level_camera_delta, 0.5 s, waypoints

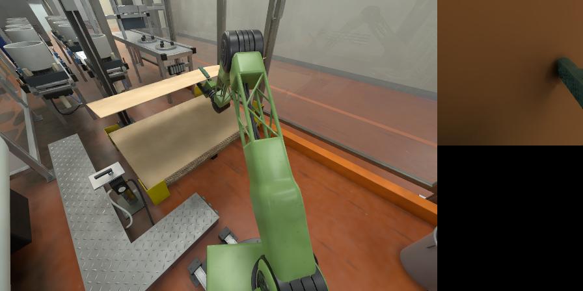R -128 377 1037, -59 -51 62, -35 86 37, 104. Base. Head -3 44. Camera 1089, 0 70 72, 100 0 0

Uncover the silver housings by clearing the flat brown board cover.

R488595514512501514500 B500500500 E500500
